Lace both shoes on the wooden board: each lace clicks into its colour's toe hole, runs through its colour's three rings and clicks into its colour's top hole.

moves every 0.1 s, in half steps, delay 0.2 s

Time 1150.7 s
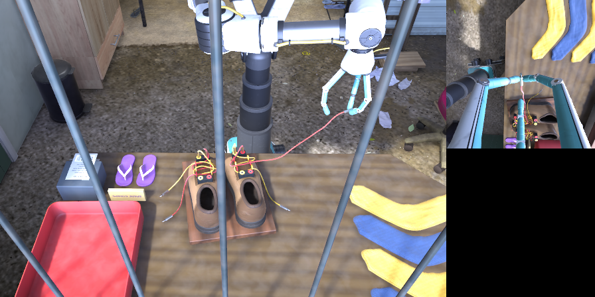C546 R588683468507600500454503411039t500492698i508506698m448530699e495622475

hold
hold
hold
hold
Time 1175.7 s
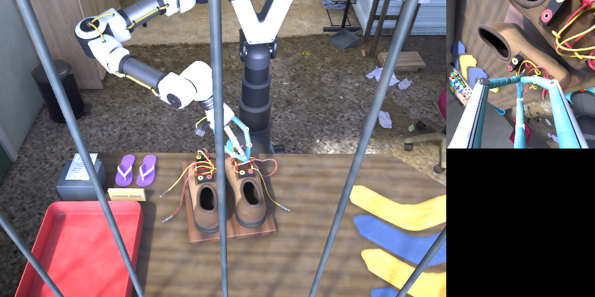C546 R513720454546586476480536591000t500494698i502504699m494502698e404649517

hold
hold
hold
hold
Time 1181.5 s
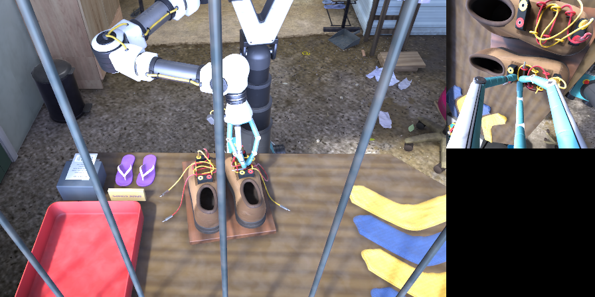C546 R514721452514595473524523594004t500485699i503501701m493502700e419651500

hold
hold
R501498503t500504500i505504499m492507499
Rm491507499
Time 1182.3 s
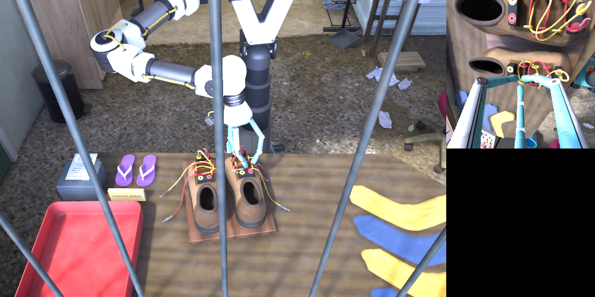C546 R514721452517595474529520593018t500489699i508504700m478513702e419651500

Rm486508499
Rm486508499
Rm486508498
Rm489506498
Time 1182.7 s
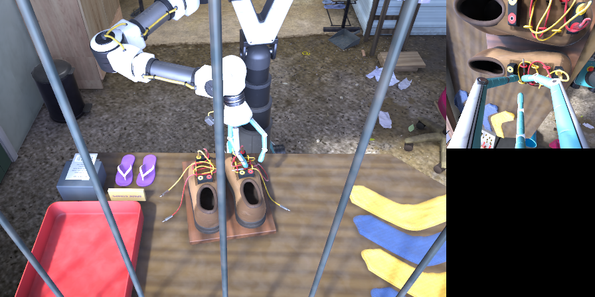C546 R514721452517595474529520593032t500489699i508505700m459524701e419651500

hold
hold
hold
R503508503504498501500
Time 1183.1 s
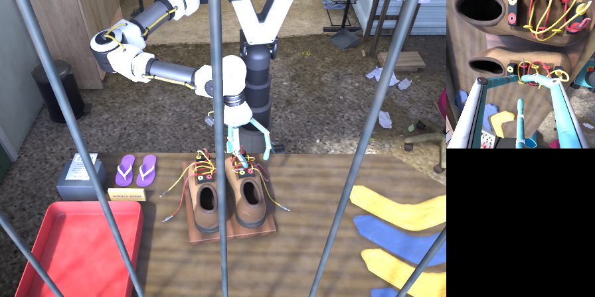C546 R514721452517595474529520594041t500489699i508505700m448530700e419651500

R503518503507496503500
R503528503
R501528503506498502500
R495522502
R491512501
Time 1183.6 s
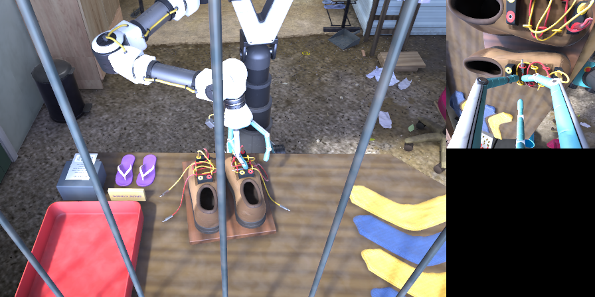C546 R515724452516596478528517595041t500489699i508505700m448530700e420653500

R487504499
R485504501
hold
hold
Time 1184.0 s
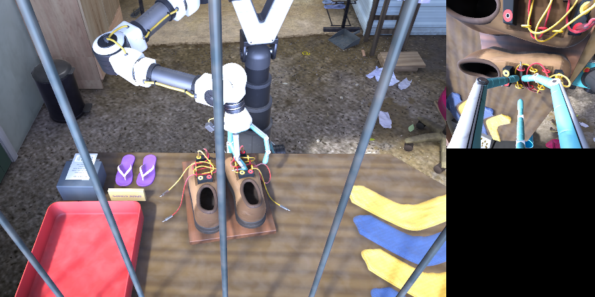C546 R513726452516596479527516595039t500491699i508505700m448530700e419653501

Rt500497501i501499500
R500498500t500496502i502498501
Rt500495503
Rt500494503i503497501
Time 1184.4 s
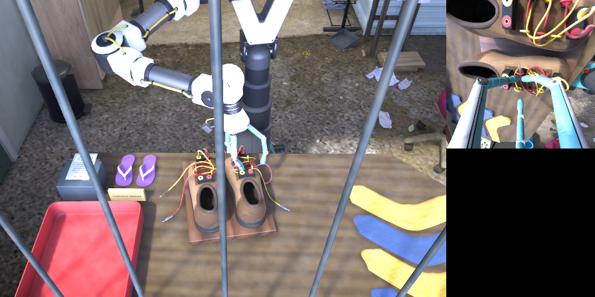C546 R512726452516596479527516595039t500490699i507505699m448530700e419653501

R500500500t500493502i502498500
R498502499t500492501i501498499
R496502499i498500498
R494500498t500494500i497501498
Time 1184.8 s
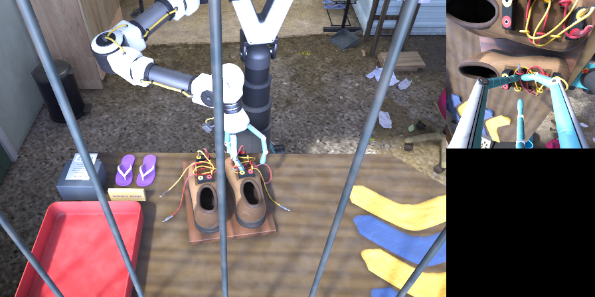C546 R512726452516596479527516595041t500488700i509503700m448530700e418653501

Rt500496500i497502499
R498500499t500498501i500501501
Rt500501501
Rt500503502
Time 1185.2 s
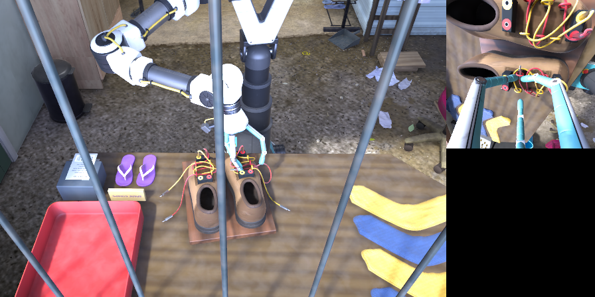C546 R511726452516596479527516595041t500487699i506504699m448530700e418653502

Rt500505501
Rt500506500
Rt500505499
Rt500504497i501499500
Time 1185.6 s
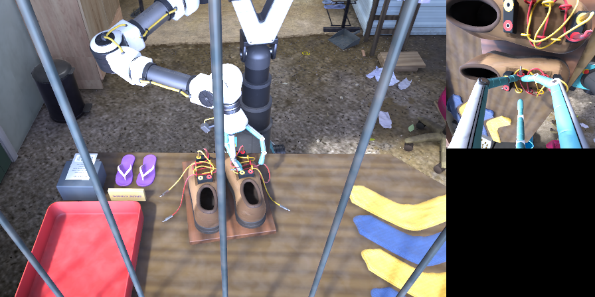C546 R511726451516596478528517595040t500490701i507505700m448530700e418652502

Rt500502496i501498500
Rt500500496i501497500
Rt500498498i501497500
Rt500496501
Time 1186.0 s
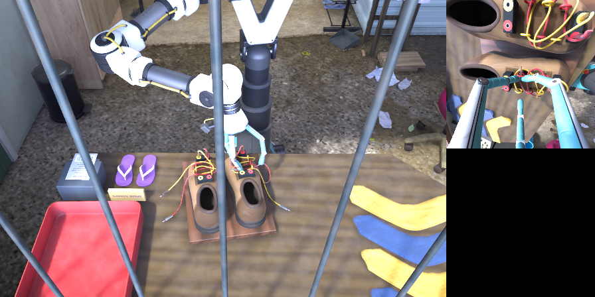C546 R511726451516596479528516595039t500491697i507504699m448530700e418653502

R501500503t500499504i498496501
Rt500502503i497497501
Rt500504502i496497501
Rt500506500i495497499
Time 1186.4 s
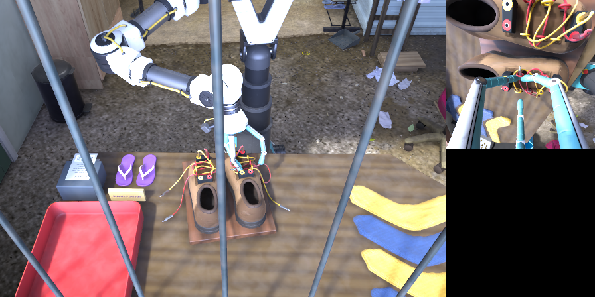C546 R511726452516596479528516595040t500488700i506503700m448530700e418653502

Rt500508499i495497498
Rt500510497i495497496
Rt500510496i497497496
Rt500509495i498496496
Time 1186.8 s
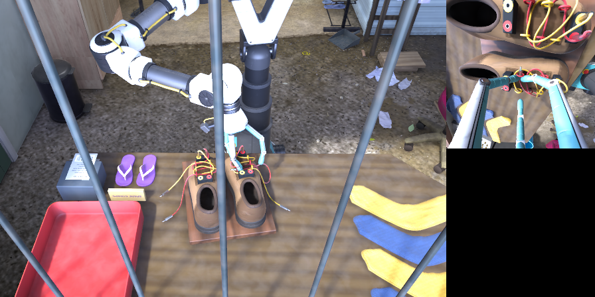C546 R511726451516596478528517595038t500491701i505505700m448530700e418652502

hold
hold
hold
R500500504
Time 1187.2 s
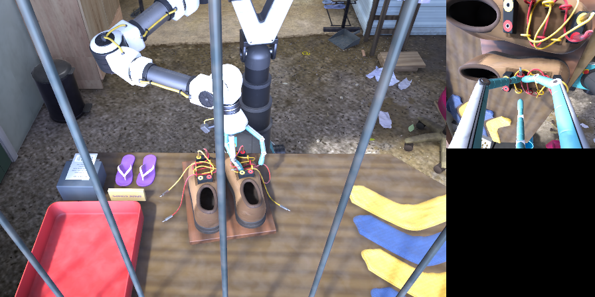C546 R511726451516596478528517595037t500495698i507506698m448530700e418653502

R499500504
hold
R497500503
hold
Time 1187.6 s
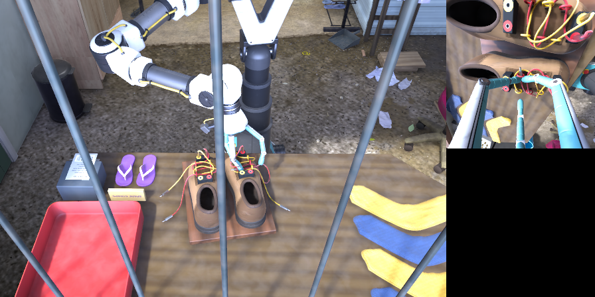C546 R511726451516596479527517595036t500495698i506506698m448530700e418653502

hold
hold
Rt500489500i510506500
Rt500491499i509505499
Rt500491499i510506499
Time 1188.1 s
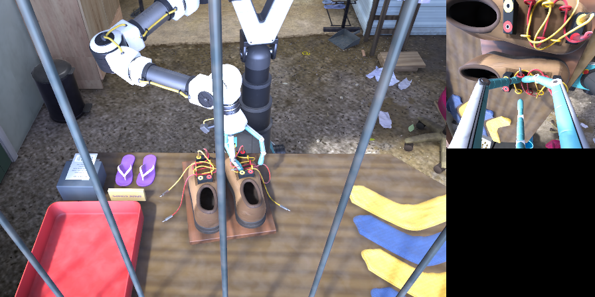C546 R510726451516596479527516595036t500495698i506506698m448530700e418653502

R499498504t500496500i514508502
Rt500497502i517510505
Rt500499504i515509505
R499500504t500502503i513508505
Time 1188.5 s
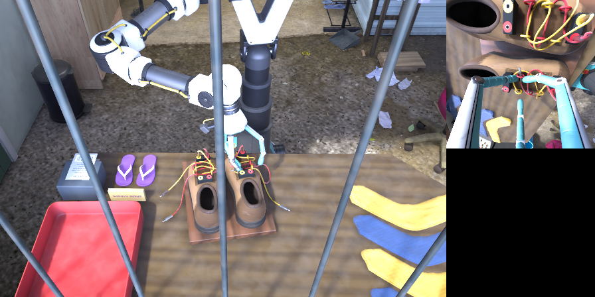C546 R510726451516596479527516595044t500487696i509507694m448530700e417653502

Rt500502503i512507505
Ri510506505
Rt500500499i509505504
Ri509505505
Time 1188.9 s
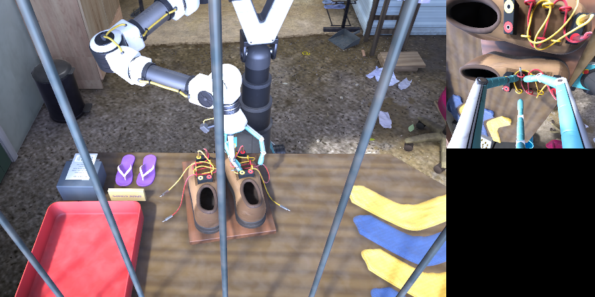C546 R510726451516596479528516595043t500489700i510509696m448530700e417652502

Rt500499498i510505505
Ri511506505
Ri514507505
R500500504i516509505
R500492504i519510504
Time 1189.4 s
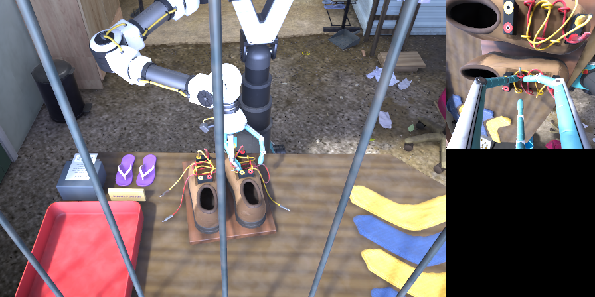C546 R510726451516596479527516595043t500489698i509508698m448530700e417652502

R499482504501500498500
R495472502504498495500
R485470501512498492500t500499500
R474478494521496485500i511506501
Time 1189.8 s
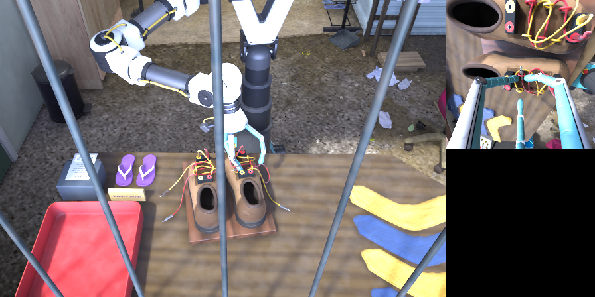C546 R510724451517596479527515595048t500489698i516512700m448530700e417652503

R469490486527496480500i498499499
R470496484526496478500t500499501i489493498
R479498488519498484500t500498501i489492499
Rt500497501i493494499
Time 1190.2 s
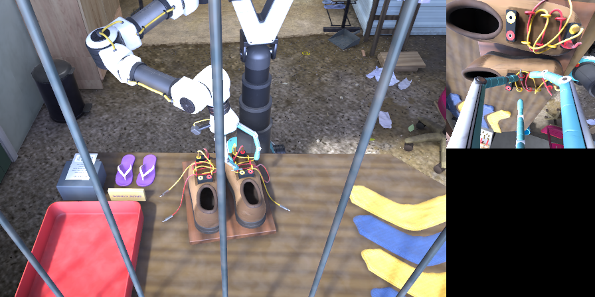C546 R506722450526596493526500597052t500488698i520514700m448530700e414652506

R498498499504500495500i497497500
hold
R501498503500500500500
hold
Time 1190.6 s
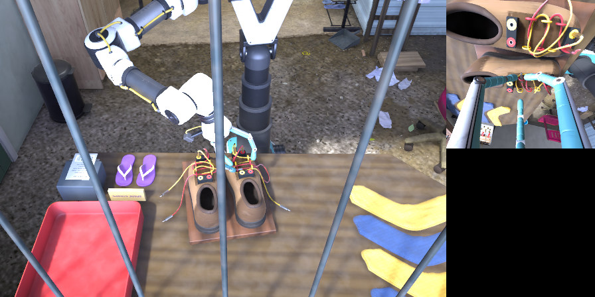C546 R505722449531595498525494597048t500485699i513508699m448530700e413652507

hold
R506506502500496500500
R509514504500494500500
R511520504500494500500
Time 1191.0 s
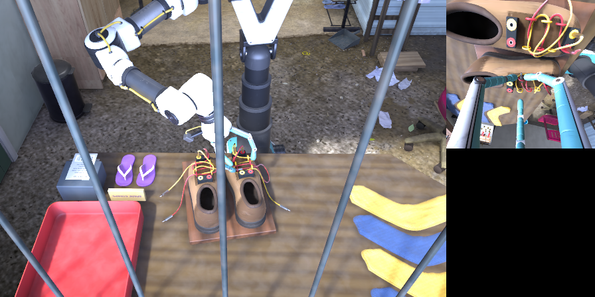C546 R505722449531595498525494597048t500485699i513508699m448530700e413652506

R509520504
hold
R503506503
hold
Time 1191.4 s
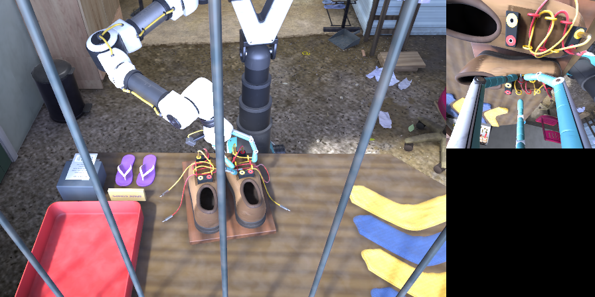C546 R506725450531595499522494597048t500485699i513508699m448530700e414654506

hold
hold
Rt500506500i494496500
hold
hold
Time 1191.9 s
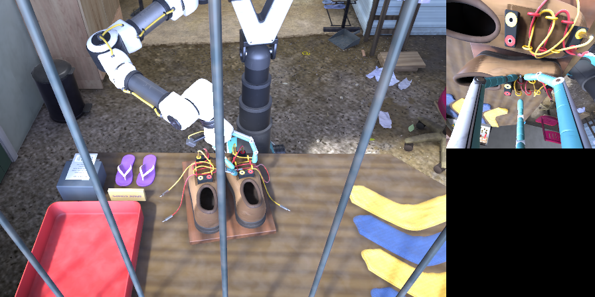C546 R506726450531595499522494597046t500487699i512507700m448530700e414654506

Rt500503500
Rt500505500i497498499
Rt500507500i495497499
Rt500508499i494496498
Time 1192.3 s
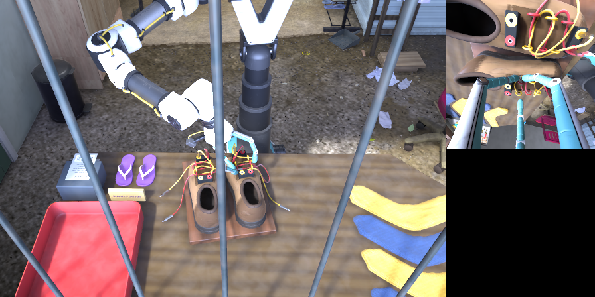C546 R506726450531595499522494597041t500490700i509505700m448530700e414654506

Rt500509498i494495498
Rt500509496i494494497
Rt500508495i494493497
hold
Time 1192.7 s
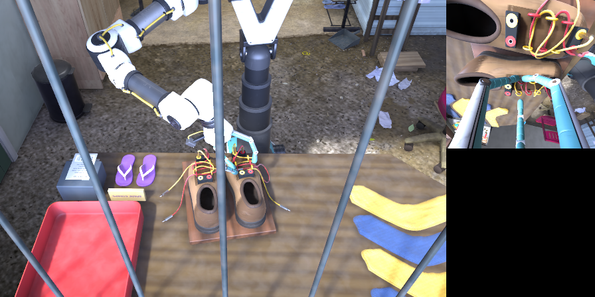C546 R506726449531595499523494597039t500491701i507506700m448530700e414654506

hold
hold
hold
hold
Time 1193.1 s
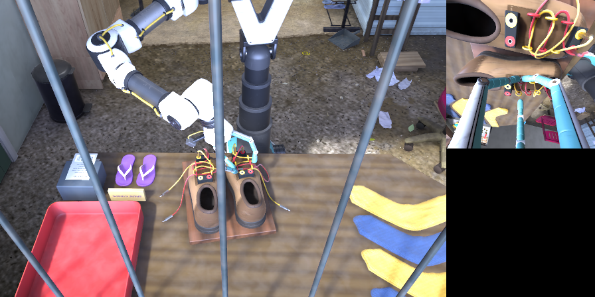C546 R506726450531595499523494597039t500492698i507506700m448530700e414654506

R499496502
R497496501
R496496500
R494496500t500498502i500498499
Rt500497503i501496499
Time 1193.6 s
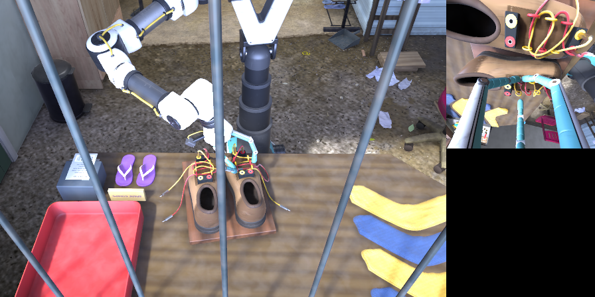C546 R505725450531595499522494597038t500493698i507506700m448530700e414654506

Rt500496503i500494498
Rt500499501i499493498
Rt500503499i498495498
Rt500507497i496498499
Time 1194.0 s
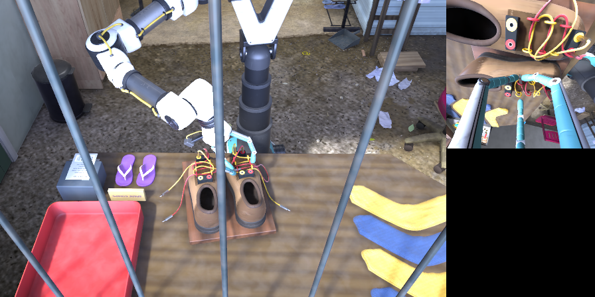C546 R505725449531595499522494597042t500487702i509502699m448530700e414654506

hold
Rt500487501i510505500
Rt500486501i510501498
Rt500485501i510501497
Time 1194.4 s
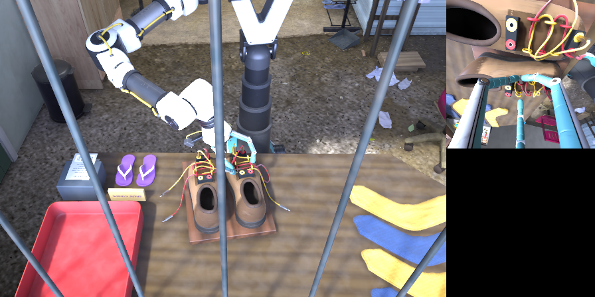C546 R505725449531595499522494597043t500488701i510504699m448530700e414654506

Rt500500499i501502500
Rt500507499i497502502
Rt500509498i495502502
hold
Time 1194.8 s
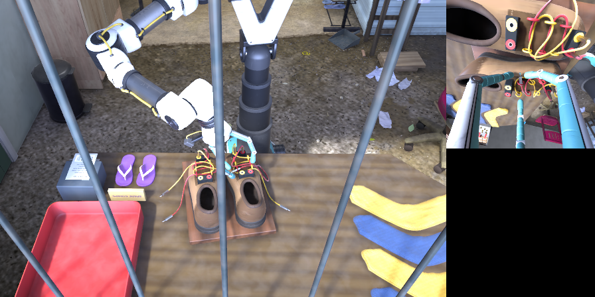C546 R505725449531595499522494597054t500479701i517507698m448530700e414654506

hold
Rt500501500
hold
hold
hold
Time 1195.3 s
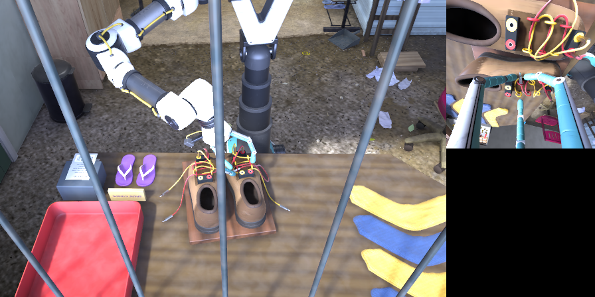C546 R505725449531595499522494597048t500484699i514508699m448530700e414654506

R502500501503492493500
R500502500507484483500
R499504497509480476500
R499504497508480473500
R501502498505486481500
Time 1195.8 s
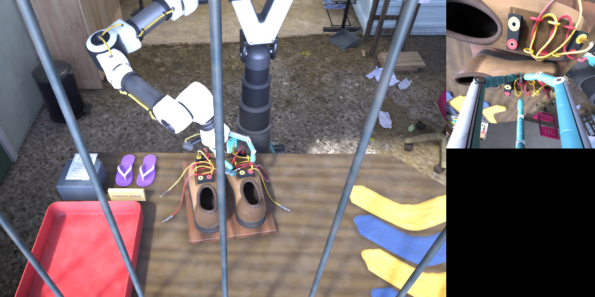C546 R505726449537593504515489598048t500484699i514508699m448530700e413655507

R500500500502492488500
R502498501
hold
hold
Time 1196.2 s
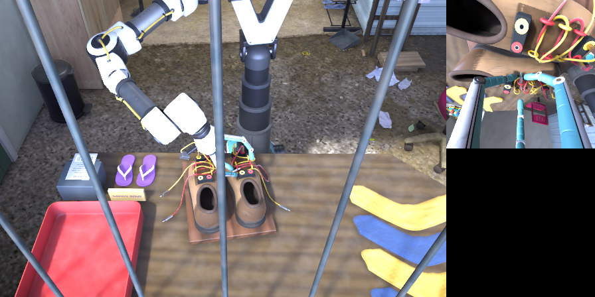C546 R505726449545589509508486599048t500484699i514508699m448530700e413658509

hold
Rt500507500i494497501
hold
hold
Rt500502500i497498499
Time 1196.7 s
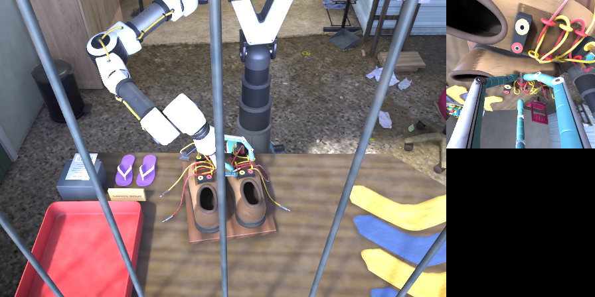C546 R505726449545589509508486599042t500490700i510506700m448530700e413658509

Rt500502500i495497498
Rt500503499i494496497
Rt500504499i493495497
Ri493494497
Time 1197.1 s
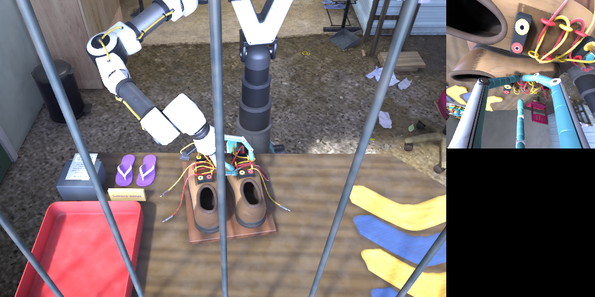C546 R505726449545589509508486599040t500491700i508506700m448530700e413658509

Rt500504498i493492497
Ri494491498
hold
hold
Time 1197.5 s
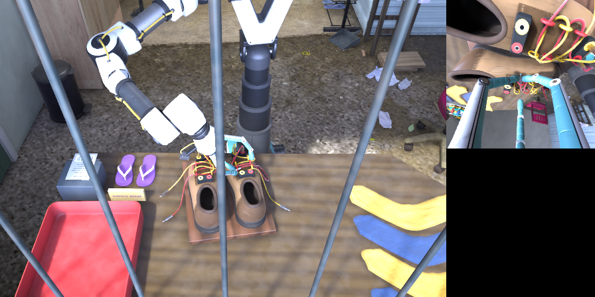C546 R505726449545589509508486599039t500491699i507505700m448530700e413658509

hold
hold
R497496501
R494496500
R490496498
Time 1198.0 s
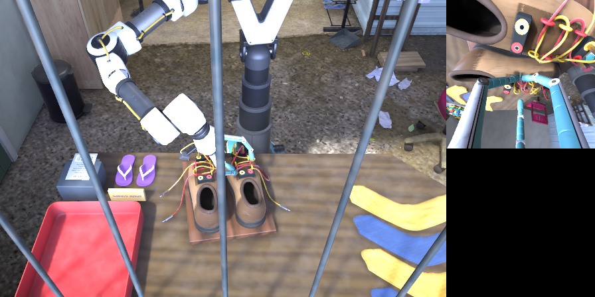C546 R505726449545589509508486599039t500491699i508504700m448530700e413658509

R487498495
R485498494
R483496493
R482496495
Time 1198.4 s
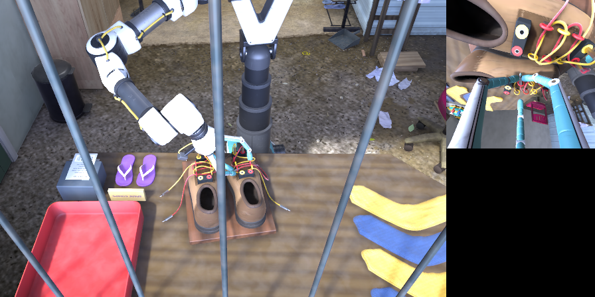C546 R503726448545589509508486599039t500491699i508504700m448530700e412657509

R484496496
hold
hold
hold
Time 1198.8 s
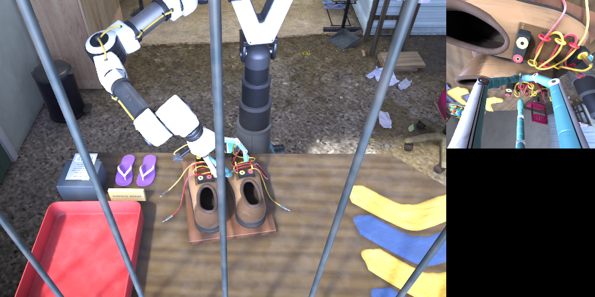C546 R500726447545589509508486599039t500490699i508504700m448530700e412657510

hold
R496498500
R490498498
R484498496
R482498495
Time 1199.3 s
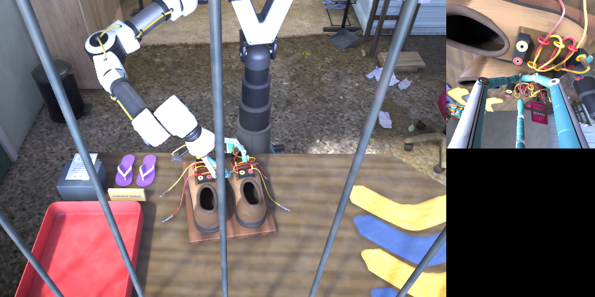C546 R499726447545589509508486599039t500490699i508504700m448530700e411657510

R480492496501500503500
R479486498502502507500
R489472502501508520500
R497460507501516530500
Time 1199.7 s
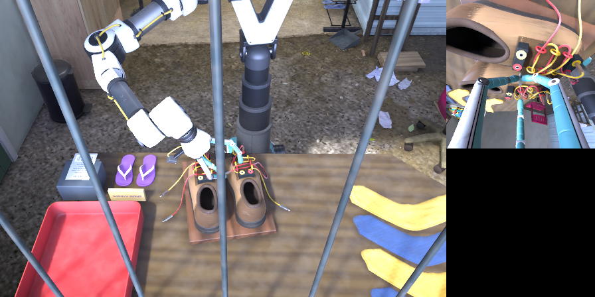C546 R496725446544589510508485599039t500490699i508504700m448530700e411656511

R506450511499522540500
R510446513498524544500e524456460
R510446513498524544500e530456456
R506446511496522543500
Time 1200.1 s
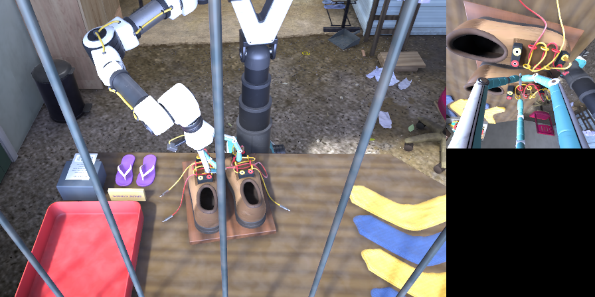C546 R494719447527596506521489597039t500490699i508504700m448530700e413651506

R498444510496520539500
R489440506494516536500
R477436504495508530500
R468432500494502526500
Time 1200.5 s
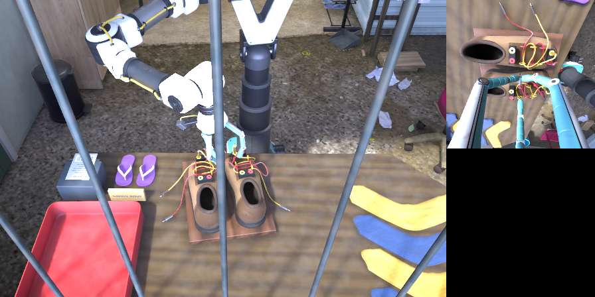C546 R493710448504600501534498594039t500490699i508504700m448530700e418644499

R460430499496498520500
R454430497497496518500
R451428498498496516500
R452428496498494516500
